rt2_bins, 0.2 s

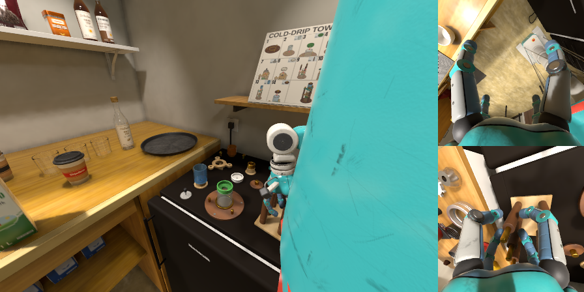R 123 -430 102, -23 6 -97, 47 -87 -17, 40, tips 0 -27 123, 27 0 123, 0 26 123, -27 0 123. L 478 103 428, 0 0 -100, 0 -100 0, 126, tips 0 73 123, 73 0 123, 0 -73 123, -73 0 123. Base. Head -58 25. Camera 125 -78 444, 48 -77 -42, -85 -53 0

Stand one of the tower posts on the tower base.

0 128 128 128 128 128 128 187 128 133 128 124 128 128 128 124 128 132 128 128 128 128 128 128 128 128 0 128 128 128 128 128 128 128 128 128 128 128 128 128 128 128 128 128
